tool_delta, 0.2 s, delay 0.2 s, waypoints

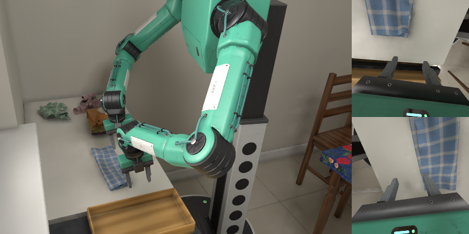R -172 796 1177, 13 99 6, -91 14 -39, 60. L -79 796 944, 13 99 6, 92 -15 37, 60. Base. Camera 1633, 3 49 87, 100 -7 0

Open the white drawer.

R474465505485496500493 L509496499499499500492 B500499500
